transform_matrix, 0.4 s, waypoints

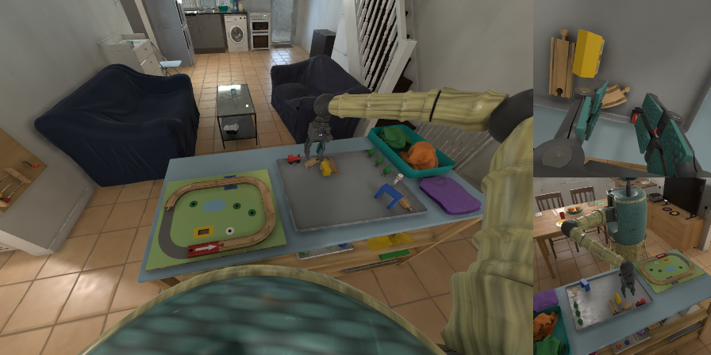R 821 -159 112, 0 1 -100, -19 98 1, 49. Base. Camera 129 6 661, 68 6 -74, 9 -100 0
matrix: -0.982 -0.191 0.003 0.821 -0.191 0.981 0.012 -0.159 -0.006 0.011 -1.000 0.112; gripper: 0.049
base: 0.000 0.000 0.000

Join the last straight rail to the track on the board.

matrix: -0.971 -0.240 0.002 0.861 -0.240 0.971 0.002 -0.251 -0.002 0.002 -1.000 0.105
base: 0.000 0.000 -0.001
